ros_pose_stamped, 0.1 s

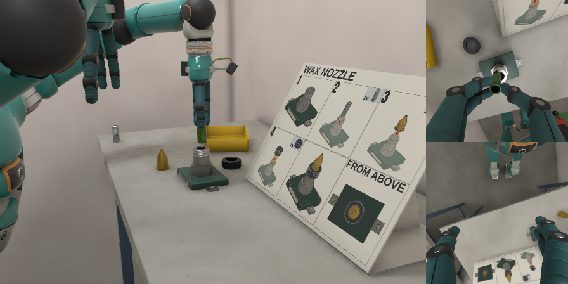R 361 -90 259, 0 0 -100, 0 100 0, 126, tips 0 -75 146, 12 74 147, -12 74 147. L 531 162 143, 0 1 -100, -10 -100 -1, 10, tips 0 14 144, 12 -13 146, -12 -14 146. Base. Camera 491 -750 342, 7 96 -27, 100 -8 -2
right_pose: {position: {x: 0.3612, y: -0.0895, z: 0.2591}, orientation: {x: 0.001, y: 1.000, z: 0.001, w: 0.000}}
right_gripper: {position: 0.1261}
right_thumb: {thumb_x: 0.0000, thumb_y: -0.0749, thumb_z: 0.1456}
right_index: {index_x: 0.0115, index_y: 0.0736, index_z: 0.1467}
right_middle: {middle_x: -0.0115, middle_y: 0.0736, middle_z: 0.1467}
left_pose: {position: {x: 0.5311, y: 0.1621, z: 0.1434}, orientation: {x: -0.999, y: 0.049, z: 0.001, w: 0.003}}
left_gripper: {position: 0.0104}
left_thumb: {thumb_x: 0.0000, thumb_y: 0.0140, thumb_z: 0.1444}
left_index: {index_x: 0.0115, index_y: -0.0128, index_z: 0.1456}
left_middle: {middle_x: -0.0115, middle_y: -0.0142, middle_z: 0.1462}
base: {forward: 0.0000, left: 0.0000, turn_left: 0.000}

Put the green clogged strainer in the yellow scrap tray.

right_pose: {position: {x: 0.3614, y: -0.0890, z: 0.2590}, orientation: {x: 0.001, y: 1.000, z: 0.001, w: 0.000}}
left_pose: {position: {x: 0.5400, y: 0.1995, z: 0.1474}, orientation: {x: -0.999, y: 0.049, z: 0.001, w: 0.003}}
left_gripper: {position: 0.0000}
left_thumb: {thumb_x: 0.0000, thumb_y: 0.0027, thumb_z: 0.1401}
left_index: {index_x: 0.0115, index_y: -0.0048, index_z: 0.1425}
left_middle: {middle_x: -0.0115, middle_y: -0.0033, middle_z: 0.1422}
base: {forward: -0.0001, left: 0.0000, turn_left: 0.000}
